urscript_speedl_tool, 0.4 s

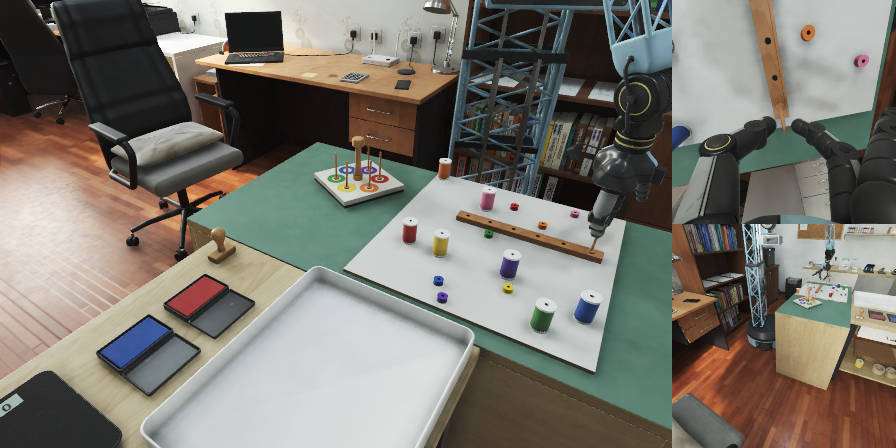R 548 508 752, 7 100 7, 71 -10 69, 19, tips 0 -23 176, 30 123 158, 0 20 178, -30 124 157. Base. Camera 1390, -1 56 83, 100 2 0

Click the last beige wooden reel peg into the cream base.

speedl(in_tool([0.000, 0.000, 0.008, 0.00, 0.00, 0.00]), a=5)
rq_move(246)
set_thumb([0.000, 0.013, 0.000])
set_index([0.000, 0.000, 0.000])
set_middle([0.000, -0.014, 0.000])
set_ring([0.000, 0.000, 0.000])
set_base([0.000, 0.000, 0.000])
